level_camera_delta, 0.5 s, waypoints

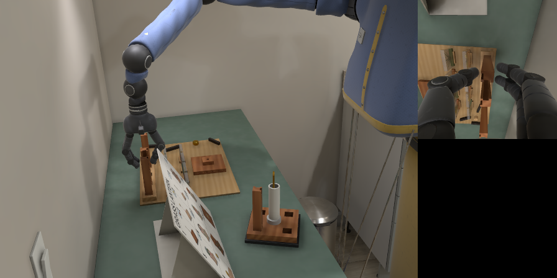R -264 688 1370, -1 100 0, -99 -1 -14, 35, tips 0 -30 177, 15 28 178, -15 28 178. Base. Camera 850, -2 41 91, 100 6 0

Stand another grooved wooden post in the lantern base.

R500500500500500500482t500509500i500489500m500491500 B500500500
